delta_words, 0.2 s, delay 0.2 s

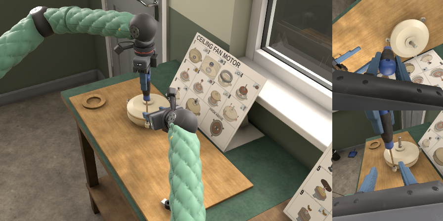R -43 773 1031, -43 41 80, 88 0 48, 52. L -72 709 1112, 0 100 0, 24 0 97, 32. Base. Camera 936, 0 60 80, 100 0 0

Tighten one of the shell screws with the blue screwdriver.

R right 0 L right 1 up 2 near 1 ccw 13 close 9 B500500500
